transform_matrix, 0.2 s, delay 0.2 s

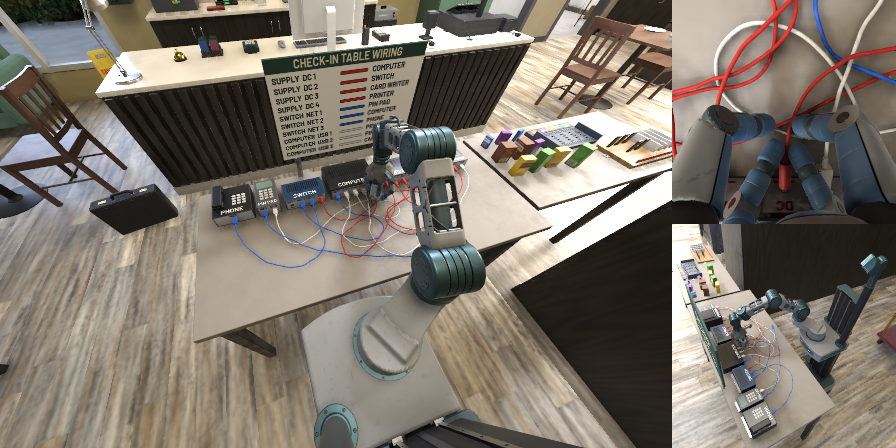R 583 -217 29, -13 0 -99, 69 71 -9, 25, tips 0 -25 158, 24 0 157, 0 19 158, -12 0 158. Base. Head -17 54. Camera 10 141 719, 56 -17 -81, -30 -95 0
matrix: -0.708 0.693 -0.134 0.583 0.699 0.715 0.002 -0.217 0.097 -0.093 -0.991 0.029; gripper: 0.025; thumb: 0.000 -0.025 0.158; index: 0.024 0.000 0.157; middle: 0.000 0.019 0.158; ring: -0.012 0.000 0.158
base: 0.000 0.000 0.000
head: -0.301 0.941

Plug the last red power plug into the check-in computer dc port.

matrix: -0.709 0.694 -0.126 0.585 0.700 0.715 -0.001 -0.217 0.090 -0.089 -0.992 0.032; gripper: 0.024; index: 0.025 0.000 0.157; middle: 0.000 0.018 0.158; ring: -0.009 0.000 0.158
head: -0.300 0.941
